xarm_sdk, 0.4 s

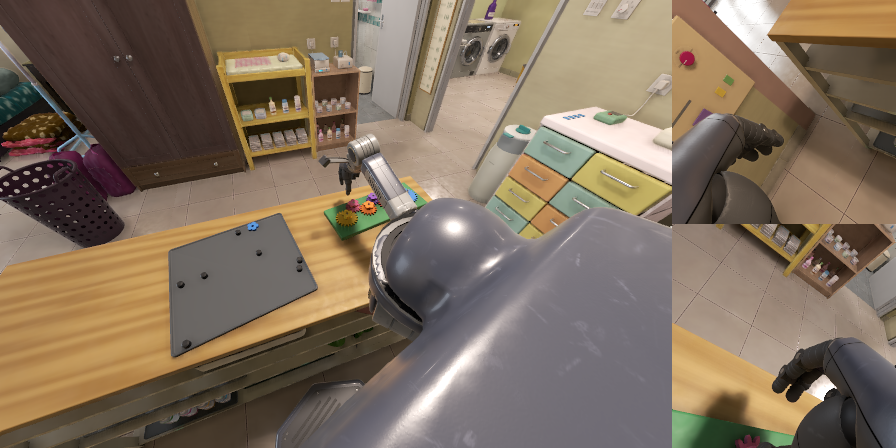R 474 -577 909, 0 -1 -100, 78 -63 1, 43, tips 15 17 125, 24 75 125, 7 76 125, -10 40 66, -22 39 60. L 331 410 875, 0 0 -100, -86 -50 0, 96, tips 15 12 123, 21 -106 124, 4 -106 125, -13 -107 122, -28 -104 102. Base. Head -50 48. Camera 83 -61 1421, 43 -51 -74, -76 -65 0
right.set_servo_cartesian([474.3, -577.1, 909.2, 179.7, 0.2, 51.1])
right.set_gripper_position(385)
right.move_thumb(15.0, 17.3, 124.9)
right.move_index(24.3, 75.5, 125.4)
right.move_middle(6.6, 76.0, 125.5)
right.move_ring(-10.0, 40.1, 66.0)
right.move_little(-21.6, 38.8, 59.8)
left.set_servo_cartesian([331.3, 409.8, 875.4, 180.0, 0.3, -59.9])
left.set_gripper_position(850)
left.move_thumb(15.1, 12.0, 123.1)
left.move_index(21.1, -105.7, 124.2)
left.move_middle(4.0, -106.2, 125.3)
left.move_ring(-12.5, -106.9, 121.5)
left.move_little(-28.1, -104.4, 102.2)
base.move(0.0, 0.0, 0.0)
head.move(-49.6, 47.8)

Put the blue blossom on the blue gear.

right.set_servo_cartesian([527.0, -490.0, 908.5, 179.8, 0.3, 48.2])
right.set_gripper_position(387)
right.move_thumb(14.8, 16.7, 124.9)
right.move_middle(6.6, 76.1, 125.4)
right.move_ring(-10.1, 39.9, 65.6)
right.move_little(-21.3, 38.9, 59.9)
left.set_servo_cartesian([331.2, 409.7, 875.4, 180.0, 0.3, -59.9])
base.move(0.0, 0.1, 0.0)
